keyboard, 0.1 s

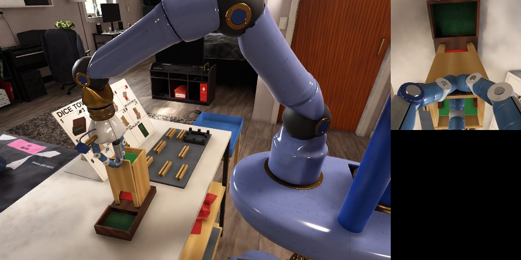R -221 389 514, 2 100 6, -69 -3 72, 1, tips 0 -5 146, 6 3 146, -11 8 147. Base. Camera 594, 0 49 87, 100 0 0

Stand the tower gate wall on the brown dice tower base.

> f2 z12
